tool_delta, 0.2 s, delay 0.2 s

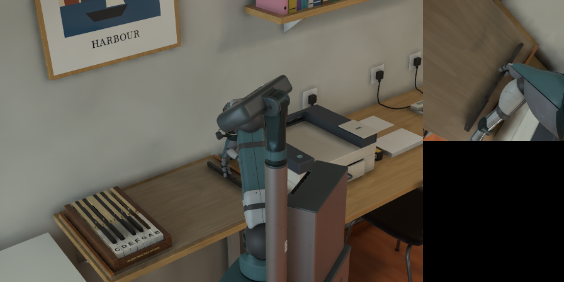R 35 1159 1939, 31 80 -51, -42 60 68, 96, tips 15 -36 106, 23 130 107, 1 130 107. Base. Camera 1233, -2 47 88, 100 5 0

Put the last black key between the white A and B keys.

R518460447500500500500t500500500i492499500m508500502 B500500500
